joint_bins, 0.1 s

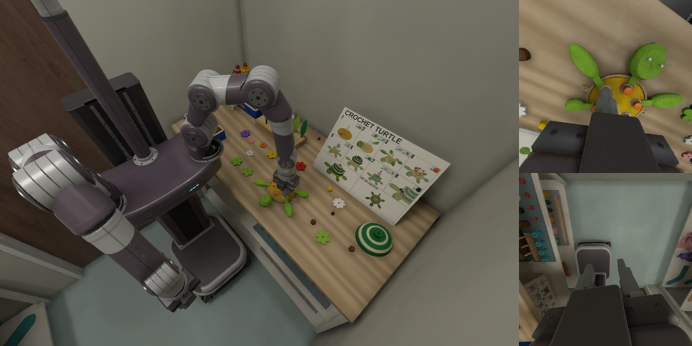R joints -10 14 45 91 0 29 0, 415 -124 122, 1 0 -100, 18 -98 0, 44. L joints 37 23 44 102 1 10 -113, 307 374 45, 1 0 -100, -97 -26 -1, 0. Torso joints 753. Base. Camera 668 -26 876, -49 37 -79, 65 76 -4

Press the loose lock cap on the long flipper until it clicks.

128 128 128 128 128 128 128 118 128 129 128 127 128 127 128 0 128 128 128 128
